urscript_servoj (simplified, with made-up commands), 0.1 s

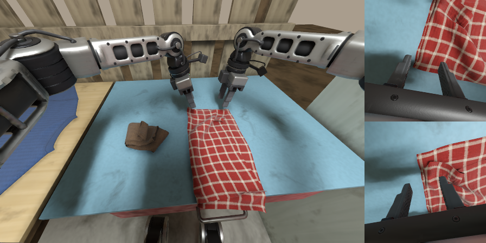R joints 100 26 -103 68 -72 83 122, 546 -139 200, -4 12 -99, -99 -13 2, 48. L joints 95 15 -96 69 -72 71 -31, 531 -12 202, 1 -34 -94, -99 -12 3, 48. Torso joints 288. Base. Head 3 46. Camera 120 4 504, 70 4 -72, 5 -100 0
right: servoj([1.7412, 0.4552, -1.7946, 1.1874, -1.2578, 1.4459, 2.1373])
right: rq_move(144)
left: servoj([1.6574, 0.2615, -1.6676, 1.2059, -1.2617, 1.2432, -0.5433])
left: rq_move(144)
set_torso([0.288])
set_base([0.000, 0.000, 0.0000])
set_head([0.0529, 0.8013])

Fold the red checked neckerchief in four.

right: servoj([1.7421, 0.4578, -1.7952, 1.1947, -1.2536, 1.4520, 2.1482])
left: servoj([1.6596, 0.2652, -1.6669, 1.2175, -1.2617, 1.2433, -0.5344])
set_base([0.000, 0.000, 0.0003])
